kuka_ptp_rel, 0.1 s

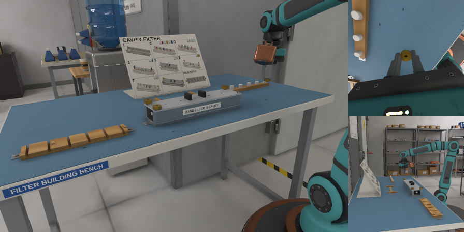R joints -2 -15 120 0 75 -141, 498 16 83, 0 -1 -100, -60 -80 0, 25. Camera -412 554 295, 93 -13 -36, -15 -99 -4

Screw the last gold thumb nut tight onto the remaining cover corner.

PTP_REL {A1 -3.02, A2 -0.89, A3 0.37, A4 0.07, A5 0.59, A6 -0.53}
GRIP(0.0)
